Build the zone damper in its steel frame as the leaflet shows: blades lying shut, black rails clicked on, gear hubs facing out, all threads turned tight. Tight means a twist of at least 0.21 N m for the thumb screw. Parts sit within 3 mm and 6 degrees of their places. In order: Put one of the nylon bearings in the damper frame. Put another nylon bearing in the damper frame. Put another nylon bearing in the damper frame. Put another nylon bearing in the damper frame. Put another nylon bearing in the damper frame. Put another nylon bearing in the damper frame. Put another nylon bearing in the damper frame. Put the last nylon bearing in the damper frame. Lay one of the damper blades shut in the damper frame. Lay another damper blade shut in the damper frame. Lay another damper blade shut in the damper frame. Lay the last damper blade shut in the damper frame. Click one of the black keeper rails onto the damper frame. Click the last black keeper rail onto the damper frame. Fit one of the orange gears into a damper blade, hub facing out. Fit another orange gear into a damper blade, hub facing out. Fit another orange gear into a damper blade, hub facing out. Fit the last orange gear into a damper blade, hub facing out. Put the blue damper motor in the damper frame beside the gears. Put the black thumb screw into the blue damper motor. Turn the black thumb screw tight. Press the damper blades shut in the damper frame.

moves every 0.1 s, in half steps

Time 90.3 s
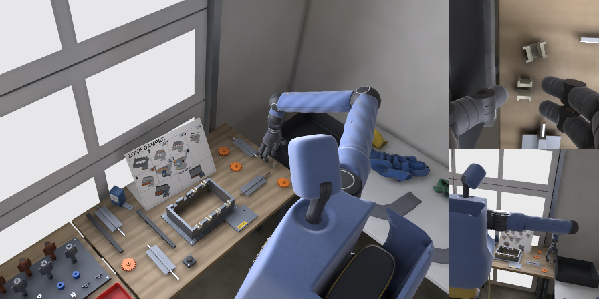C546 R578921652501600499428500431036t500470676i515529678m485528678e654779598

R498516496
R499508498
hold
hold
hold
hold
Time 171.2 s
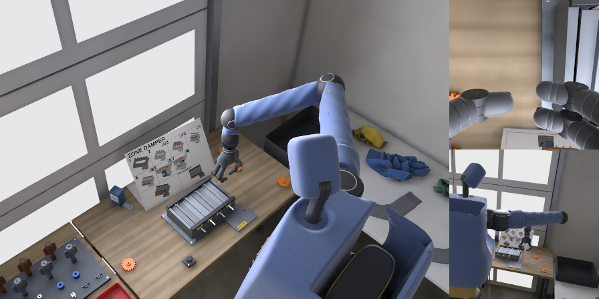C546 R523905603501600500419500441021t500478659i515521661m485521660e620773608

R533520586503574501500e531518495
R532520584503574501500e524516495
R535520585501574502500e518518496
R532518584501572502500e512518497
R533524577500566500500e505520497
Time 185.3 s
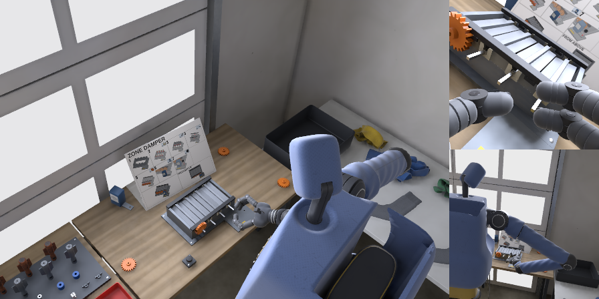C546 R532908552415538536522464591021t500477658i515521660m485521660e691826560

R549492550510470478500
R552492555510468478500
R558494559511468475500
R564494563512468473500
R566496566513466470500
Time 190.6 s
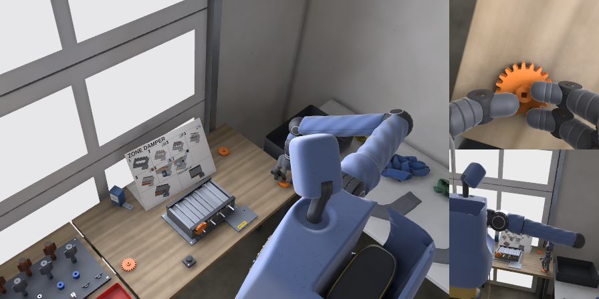C546 R596927615499600499411500546008t500483658i515515660m485512659e685791579

Rt500504499i500496499
Rm500498499
hold
R499496498t500504498i500495498
R499494498m500499500
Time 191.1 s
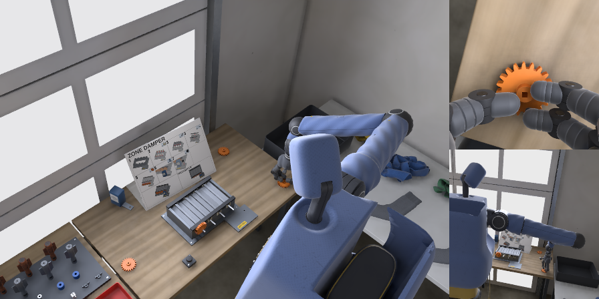C546 R596927615499600499411500546006t500484658i515515660m485510658e685791579

R499488498
R500480496
R500480496
R501482497
hold
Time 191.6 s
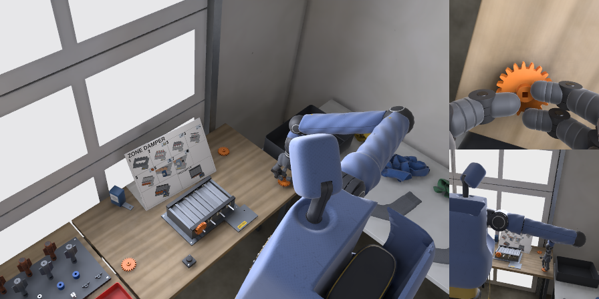C546 R596924615499600499411500546005t500484658i515516661m485509658e686787579

hold
hold
Ri500494497
R497496495499500503500
R484494481498504514500
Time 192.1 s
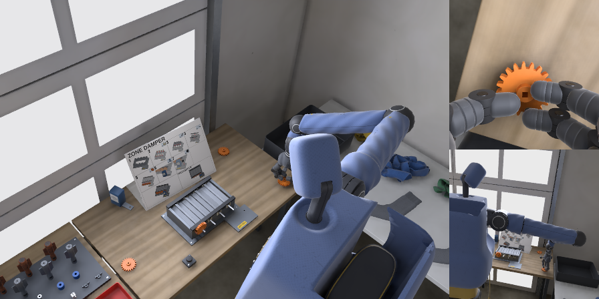C546 R595924614498600499411499546005t500484658i515516660m485509658e686786579

R471492465497508528500
R459490455498512538500
R456490448496514544500t500503499e481374516
R453488447494514545500
R455488446495514546500i500495498
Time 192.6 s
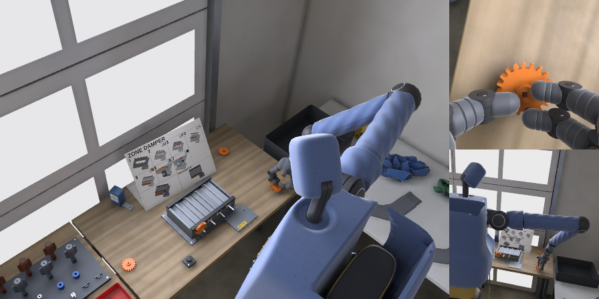C546 R584922602466594497422474557005t500484659i515515660m485509658e683761582

R454492444493516547500m500501501
R453492440492518545500t500502498i500496498
R450492439492520545500t500502499
R448492436492520544500t500501499m500501501
R447492434492522544500i500497498
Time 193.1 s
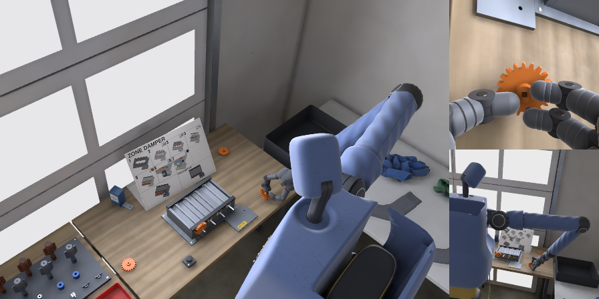C546 R570920587434575499446454571006t500484659i515515660m485510659e684760582

R445492433491526542500
R441492430490528540500i500497499
R441494430491530537500t500502499
R441494430489532534500
R441492430488532532500
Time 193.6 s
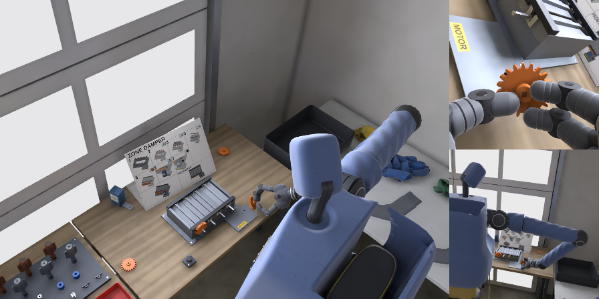C546 R555918571416552513482450585006t500484659i515515661m485510660e690782577

R444492431488532532500
R445494433487534530500
R447494438488532527500
R447494438488532527500
R451494441489532525500
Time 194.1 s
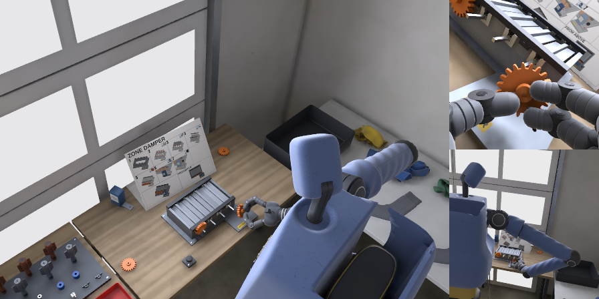C546 R540916556412533533519461590006t500484659i515515661m485510660e695816562

R454494444489530525500
R455494446490528527500
R455494446490528527500
R456494448492528526500
R457494449493526528500e471618394
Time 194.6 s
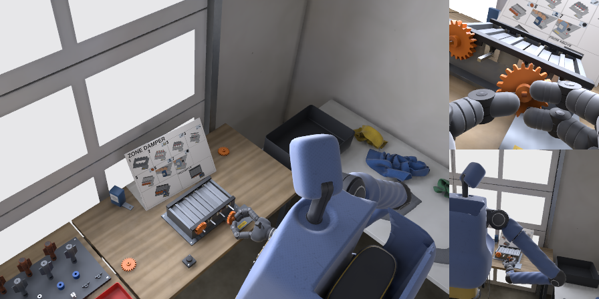C546 R529914543417518553548477584006t500484659i515515661m485510660e693850536

R458494451494524529500e465612395
R458494453494522529500e458602396
R458496453494522529500e453594394
R460496457496520530500
R462500465497516528500
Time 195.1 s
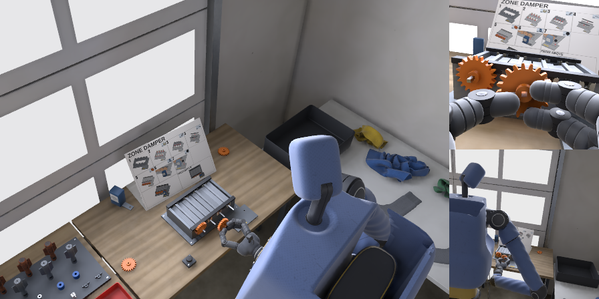C546 R519913533426500567567497574006t500484659i515515661m485510660e681877509

R463508477497512523500
R469512495500508515500
R477514506
R486510509
hold
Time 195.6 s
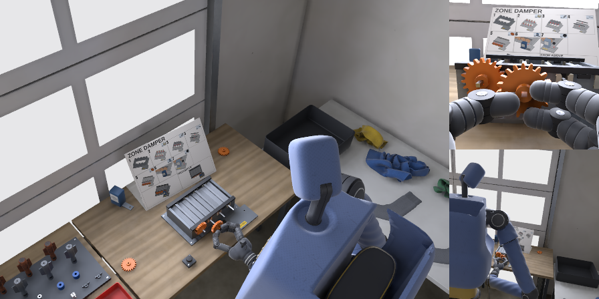C546 R513916532430494571571504571006t500484659i515515661m485510660e672886499

hold
R499498498
R499498498
R497496503500498496500
R494496507500496491500
R492496510500496491500
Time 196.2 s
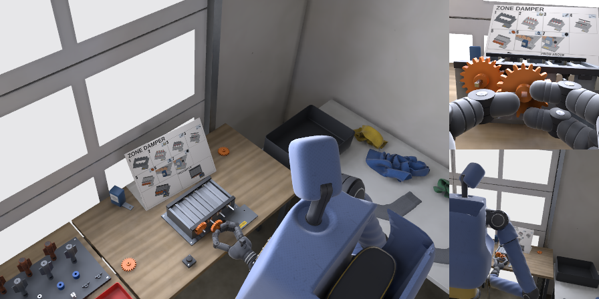C546 R512916533428496570570501572006t500484659i515515661m485510660e672885501

R491498509
R489498510500498500500
R485498511497500503500
R484498514496500506500e488504512
R484500514494500507500e485504511
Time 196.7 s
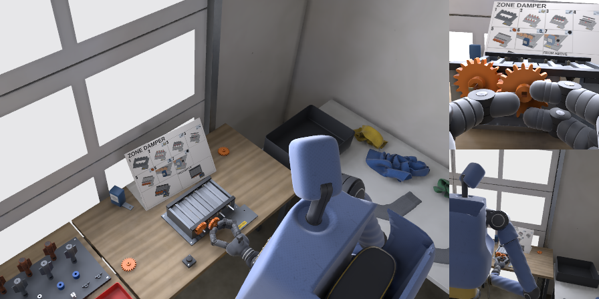C546 R509916537428497569569503572006t500484659i515515661m485510660e671886503

R486500513496500506500
R487498510
R489498505
R491498504498500501500
R494498501
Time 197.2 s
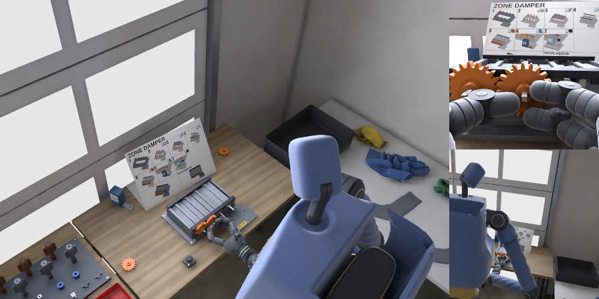C546 R506916540428496569569506572006t500484659i515515661m485510660e668887504

R496498500498500501500
R497498499
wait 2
Rt500501500i500498499
Ri500499500
Rt500499500i500501500m500501500
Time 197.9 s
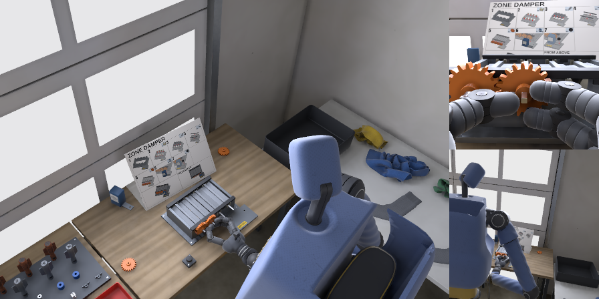C546 R505916540428496569569507572006t500484659i515515661m485510660e668887504

Rt500497500i500503500m500503500
Rt500496500i500504500m500504500
Rt500494500i500506500m500509500
Rm500508500
Rt500498499
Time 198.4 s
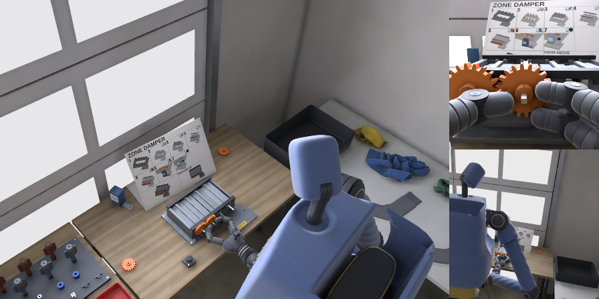C546 R505916540428496569569507572019t500478659i515520660m485519660e668887504

hold
Ri500501500
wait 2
R500498496t500499501
R505498491
R511496486
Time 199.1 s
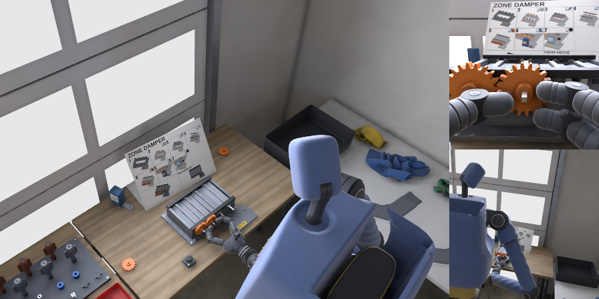C546 R506916539428496569569507572021t500478659i515521660m485521660e668887504

R525492473
R534484464502498495500
R529466467503492488500e542466525
R518450481504488480500e542454553
R508434494505484473500e540446572
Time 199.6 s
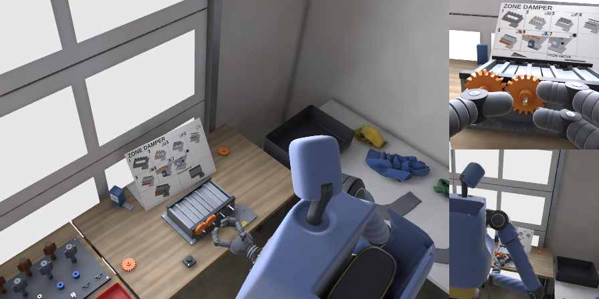C546 R512908533424503565565499576021t500477659i515521660m485521660e676881507

R503428503506482471500e539438585
R500432513506478471500
R501448526507476472500
R502466547510476473500e533404615
R505480564511476475500e529390619
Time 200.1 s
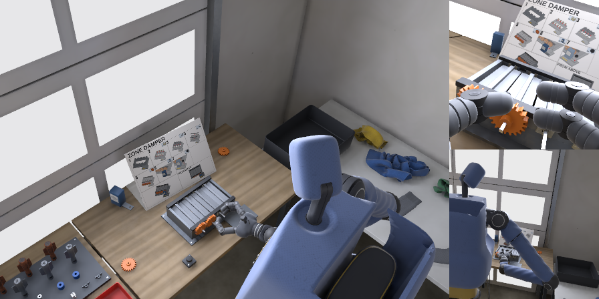C546 R513896540416519550546478586021t500477659i515521660m485521660e684862531

R504490571510476478500
R504492575510474478500
R503496578510474478500
R505494582511474477500
R505494586511472477500
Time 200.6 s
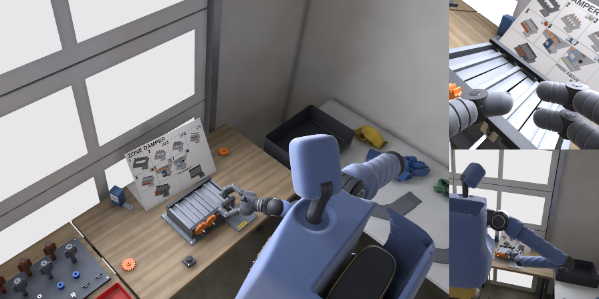C546 R513896560411532533520462590021t500477659i515521660m485521660e687831561

R505494592513468476500
R506494599512468474500
R507492605512468474500
R507492607513468472500
R506492609513468472500
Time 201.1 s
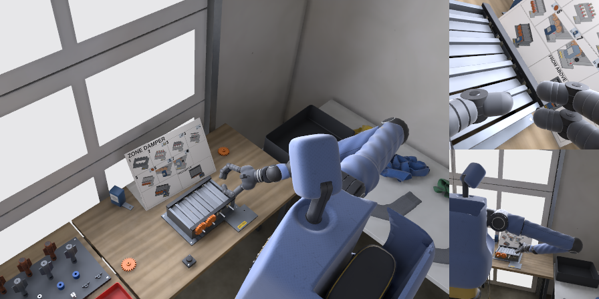C546 R515896586414549514485450585021t500477659i515521660m485521660e684800577

R505496610513468470500
R506504608511470466500
R505510606510472465500
R502516600510476465500
R503520591510478465500
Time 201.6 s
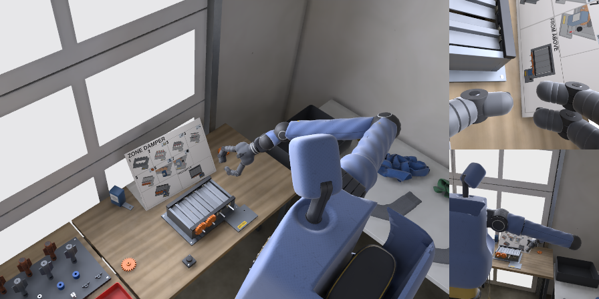C546 R517900614429571500451451572021t500477659i515522660m485521660e677799583

R500520581509480467500
R499518578509482467500
R499518575508484465500
R498518572507486464500e400538537
R496518572507486464500
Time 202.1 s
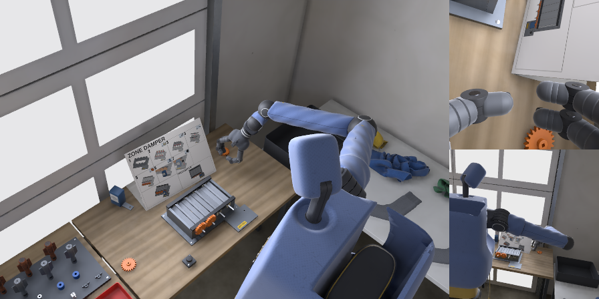C546 R518906635452588497429463560021t500477659i515522660m485521660e658810590

R497518574507486462500
R497520574507486462500
R496520572508486459500
R497522574509486458500
R495524571508486459500
